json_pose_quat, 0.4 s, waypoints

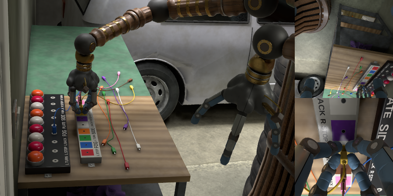R 736 -318 57, 1 -6 -100, 71 -71 5, 16, tips 0 -17 179, 18 0 179, 1 19 179, -18 -1 179. L 394 368 322, 5 -20 -98, 53 83 -15, 195, tips 0 110 179, 110 0 179, 0 -110 179, -110 0 179. Base. Camera 891 1336 885, -23 -88 -42, -97 21 10
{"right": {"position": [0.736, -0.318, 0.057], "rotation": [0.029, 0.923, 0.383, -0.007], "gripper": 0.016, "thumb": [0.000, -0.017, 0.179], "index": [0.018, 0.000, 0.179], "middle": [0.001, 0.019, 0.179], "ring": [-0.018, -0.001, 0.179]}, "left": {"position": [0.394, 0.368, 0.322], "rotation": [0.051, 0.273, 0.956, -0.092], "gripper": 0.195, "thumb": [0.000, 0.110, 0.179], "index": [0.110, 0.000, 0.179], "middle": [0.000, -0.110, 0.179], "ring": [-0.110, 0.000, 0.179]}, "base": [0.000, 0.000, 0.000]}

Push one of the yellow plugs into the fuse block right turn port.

{"right": {"position": [0.736, -0.318, 0.050], "rotation": [0.027, 0.924, 0.382, -0.007], "gripper": 0.001, "thumb": [0.000, -0.017, 0.180], "middle": [-0.010, 0.002, 0.169], "ring": [-0.003, 0.011, 0.171]}, "left": {"position": [0.395, 0.367, 0.322]}}
